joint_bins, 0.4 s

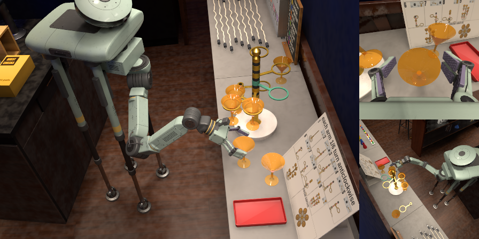R joints 74 64 -50 106 -117 72 5, 832 -245 983, 86 12 -50, 14 -99 0, 104. Torso joints 594. Base. Camera 1134 -1266 2209, -35 62 -70, 92 38 -12

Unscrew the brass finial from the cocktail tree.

128 146 140 133 137 141 143 220 128 128 128 128
